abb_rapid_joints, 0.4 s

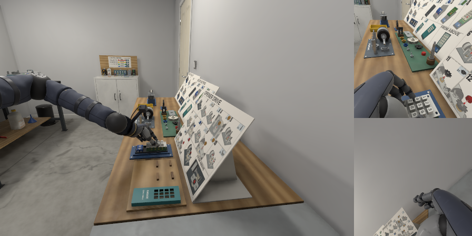R joints 28 53 -12 140 65 -34 104, 435 -92 347, 5 100 6, 100 -5 4, 96, tips 15 -12 123, 21 106 124, 4 106 125, -13 107 122, -28 104 102. L joints 29 91 -50 99 29 -63 151, 484 664 50, 63 15 -77, 21 -98 -2, 19, tips 15 -23 124, 14 -70 125, 7 -45 63, -10 -42 56, -22 -42 51. Torso joints 661. Camera 629 -11 409, -7 94 -34, 100 8 2
T_ROB_R: MoveAbsJ [27.8,53.5,-12.2,139.8,64.6,-34.1,104.2], vmax, fine, tool0;
T_ROB_R: g_MoveTo 96.0;
T_ROB_R: Set_thumb [14.9,-12.0,123.1];
T_ROB_R: Set_index [21.1,105.6,124.2];
T_ROB_R: Set_middle [3.9,106.3,125.3];
T_ROB_R: Set_ring [-12.6,106.7,121.6];
T_ROB_R: Set_little [-28.1,104.3,102.2];
T_ROB_L: MoveAbsJ [29.0,91.2,-50.3,99.4,29.1,-63.1,150.7], vmax, fine, tool0;
T_ROB_L: g_MoveTo 19.1;
T_ROB_L: Set_thumb [15.4,-23.1,124.1];
T_ROB_L: Set_index [14.5,-69.6,125.3];
T_ROB_L: Set_middle [6.8,-44.8,62.5];
T_ROB_L: Set_ring [-9.7,-42.3,55.8];
T_ROB_L: Set_little [-21.9,-41.8,50.8];
Set_torso [661.1];

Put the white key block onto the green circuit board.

T_ROB_L: MoveAbsJ [28.7,90.7,-50.6,99.1,28.3,-62.9,151.3], vmax, fine, tool0;
T_ROB_L: g_MoveTo 4.1;
T_ROB_L: Set_thumb [16.3,-40.0,120.1];
T_ROB_L: Set_index [17.2,-51.7,120.3];
T_ROB_L: Set_ring [-9.8,-42.4,55.7];
T_ROB_L: Set_little [-21.6,-41.8,50.7];
